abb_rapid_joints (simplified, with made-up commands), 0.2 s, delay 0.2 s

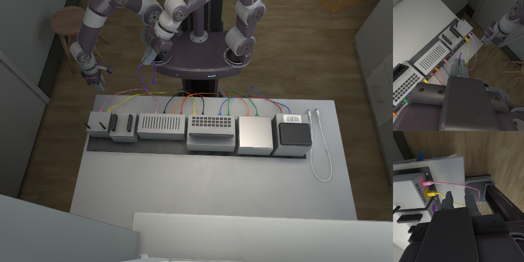R joints 53 1 22 114 0 43 32, 247 -437 118, 1 -1 -100, -100 -8 0, 30. L joints -59 -8 9 101 0 39 4, 281 -177 346, 32 -54 -78, -83 -56 5, 3. Torso joints 620. Base. Camera 914 53 1139, -41 -4 -91, -4 100 -2
T_ROB_R: MoveAbsJ [53.0,0.9,22.2,113.5,0.0,42.8,32.2], v10, fine, tool0;
T_ROB_R: g_MoveTo 30.3;
T_ROB_L: MoveAbsJ [-58.7,-8.1,8.7,100.8,0.4,39.5,3.8], v10, fine, tool0;
T_ROB_L: g_MoveTo 2.6;
Set_torso [620.4];
Set_base [0.0,0.0,0.0];

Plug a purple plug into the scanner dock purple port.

T_ROB_R: MoveAbsJ [52.7,0.4,22.2,114.0,-0.1,42.8,32.6], v200, fine, tool0;
T_ROB_L: MoveAbsJ [-58.4,-8.7,8.8,101.3,0.8,39.4,3.2], v200, fine, tool0;
T_ROB_L: g_MoveTo 0.2;
Set_base [0.0,-87.5,0.1];
